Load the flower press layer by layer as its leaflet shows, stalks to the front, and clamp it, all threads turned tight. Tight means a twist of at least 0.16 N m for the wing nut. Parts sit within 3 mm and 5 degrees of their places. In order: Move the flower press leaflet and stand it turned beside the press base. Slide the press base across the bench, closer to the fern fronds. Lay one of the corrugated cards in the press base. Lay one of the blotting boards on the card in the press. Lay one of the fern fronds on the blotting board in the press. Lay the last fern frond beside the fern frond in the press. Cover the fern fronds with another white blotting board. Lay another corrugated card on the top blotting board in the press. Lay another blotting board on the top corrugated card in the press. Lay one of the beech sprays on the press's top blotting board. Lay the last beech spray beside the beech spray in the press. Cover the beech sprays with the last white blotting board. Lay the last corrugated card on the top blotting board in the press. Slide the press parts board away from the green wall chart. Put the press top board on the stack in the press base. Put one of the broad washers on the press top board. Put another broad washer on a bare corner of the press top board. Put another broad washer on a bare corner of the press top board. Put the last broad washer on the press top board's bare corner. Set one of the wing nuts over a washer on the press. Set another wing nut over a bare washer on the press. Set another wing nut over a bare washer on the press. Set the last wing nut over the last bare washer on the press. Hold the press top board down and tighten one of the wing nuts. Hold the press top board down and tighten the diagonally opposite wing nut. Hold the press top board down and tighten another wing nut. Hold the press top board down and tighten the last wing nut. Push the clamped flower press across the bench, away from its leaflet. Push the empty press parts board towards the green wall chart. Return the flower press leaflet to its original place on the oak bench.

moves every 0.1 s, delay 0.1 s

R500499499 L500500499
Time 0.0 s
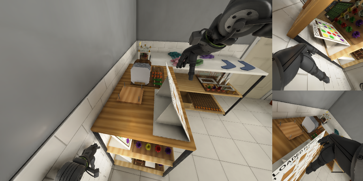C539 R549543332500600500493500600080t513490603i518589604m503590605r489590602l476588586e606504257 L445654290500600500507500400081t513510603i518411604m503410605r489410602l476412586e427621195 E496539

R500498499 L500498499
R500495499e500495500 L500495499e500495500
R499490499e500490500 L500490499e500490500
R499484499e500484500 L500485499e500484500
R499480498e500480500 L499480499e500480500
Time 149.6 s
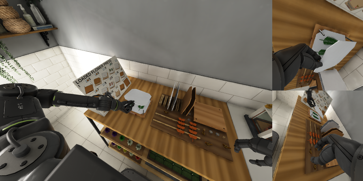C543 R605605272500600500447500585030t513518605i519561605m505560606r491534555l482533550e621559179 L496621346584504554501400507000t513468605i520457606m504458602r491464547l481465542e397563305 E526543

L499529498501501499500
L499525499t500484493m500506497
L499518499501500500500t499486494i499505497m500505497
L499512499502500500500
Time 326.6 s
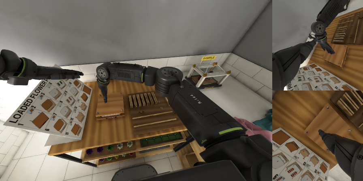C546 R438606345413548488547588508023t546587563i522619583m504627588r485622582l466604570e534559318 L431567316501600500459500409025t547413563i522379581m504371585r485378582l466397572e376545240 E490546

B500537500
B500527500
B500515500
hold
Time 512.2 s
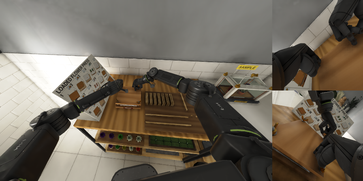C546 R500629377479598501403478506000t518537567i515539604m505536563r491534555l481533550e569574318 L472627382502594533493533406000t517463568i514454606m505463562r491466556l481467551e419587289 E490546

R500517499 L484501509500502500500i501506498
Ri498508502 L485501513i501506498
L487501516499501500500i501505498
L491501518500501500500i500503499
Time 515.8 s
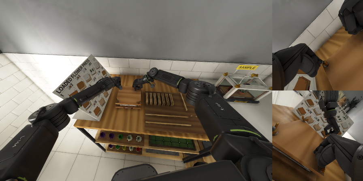C546 R501629377479598501403478506000t518537567i514541605m505536563r491534555l481533550e570574318 L469627391507594532480533408000t517463568i515461604m505463562r491466556l481467551e421583293 E490546

L515502495500501500500i498494502
L514502490499502500500i499497501e497501497
L511502486i499498500e493501496
L505502484500502500500i500503499
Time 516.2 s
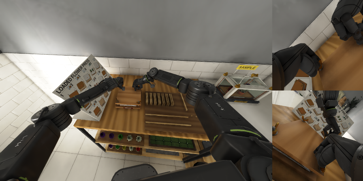C546 R501629377478598501403478506000t518537567i514541605m505536563r491534555l481533550e569574318 L474627387507595532479533408000t517463568i513453607m505463562r491466556l481467551e421583292 E490546

L500502484
L495502487500502499500i500504499
L489502491i500503499
L486502496499502500500i500503499
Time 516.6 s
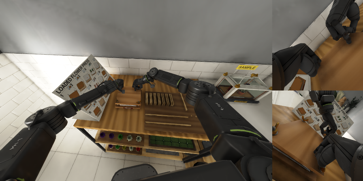C546 R500629377478598501403478506000t518537567i514542605m505536563r491534555l481533550e569574318 L473627382508594532477533409000t517463568i514458605m505463562r491466556l481467551e416585289 E490546

L483502502i500502499
L483502508499502500500
L484502513
L487502517500501500500i500499500
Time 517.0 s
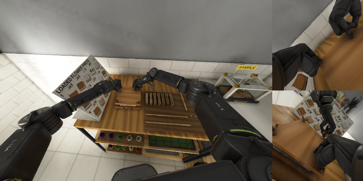C546 R500629377478598501403478506000t518537567i514542605m505536563r491534555l481533550e569574318 L468627383509595531475533409000t517463568i515463604m505463562r491466556l481467551e414583289 E490546

L492501519500501500500
L498502519500501500500
L502502517500501500500i499497501
L507501513500502500500
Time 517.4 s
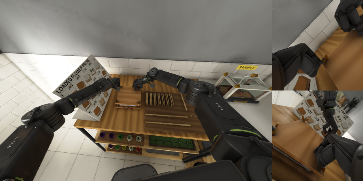C546 R501629378478598502403478506000t518537567i514542605m505536563r491534555l481533550e569574318 L467627389509595531473533409000t517464568i515465603m505463562r491466556l481467551e418581292 E490546

L511501509i499495502
Ri497514502 L514501503500502500500
L515502498i499495502
L515502492i498493502
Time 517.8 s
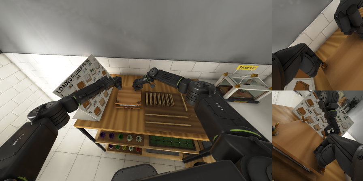C546 R501629377479598501403479506000t518537567i514541605m505536563r491534555l481533550e570574318 L471627390509595531471533410000t517463568i515462604m505463562r491466556l481467551e421581293 E490546

L513502488500502500500i498493502e494502496
L509501484
L503501484
L498502486499501499500i499500500
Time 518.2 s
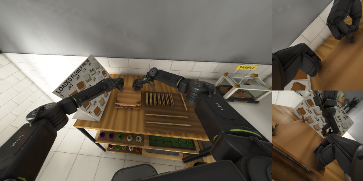C546 R500629377478598501403478506000t518537567i514541605m505536563r491534555l481533550e569574318 L474627385510594532470533411000t517463568i513453607m505463562r491466556l481467551e418582292 E490546

L494502490i500502499
L492502494i500503499
L492502498i500505499
Li501508498
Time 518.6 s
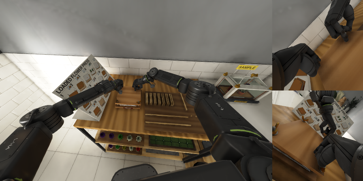C546 R500629377478598501403478506000t518537567i514542605m505536563r491534555l481533550e569574318 L472627382511595531470533411000t517463568i513451607m505463562r491466556l481467551e414583290 E490546

L496501501500500500500
hold
Li501506498
Li501506498
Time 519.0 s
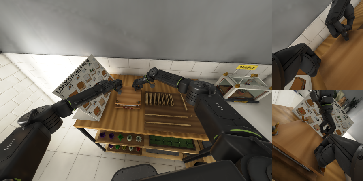C546 R500629377478598501403478506000t518537567i514542605m505536563r491534555l481533550e569574318 L471627382511594531469533411000t517463568i514456606m505463562r491466556l481467551e414582289 E490546

hold
Li500504499
L498502503i500503499
L497502504i500501500
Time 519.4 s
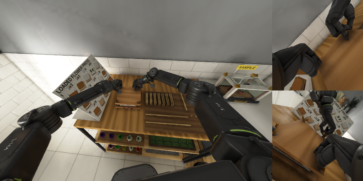C546 R501629377478598501403478506000t518537567i514542605m505536563r491534555l481533550e569574318 L471627382511594531470533411000t517463568i515462604m505463562r491466556l481467551e414582289 E490546

L495502504
L492502503
L491502504i500498501
Ri498513502 L490502504
